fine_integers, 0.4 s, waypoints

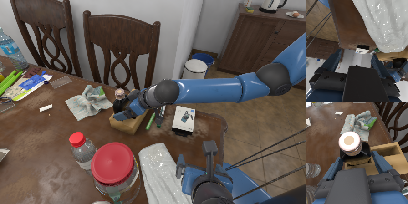R 672 -8 93, 73 -3 -68, -5 -100 0, 94. L 361 123 124, 9 -70 -71, 99 12 1, 94. Base. Camera 431 338 558, 23 -65 -72, -93 -37 3
67169,-764,9302,28637,-689,12501,9400,36068,12319,12435,16421,18432,-6737,9400,0,0,0

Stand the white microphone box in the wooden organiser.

62730,-785,13352,28627,-685,12500,9400,36098,12248,12428,16422,18431,-6731,9400,-1,16,1
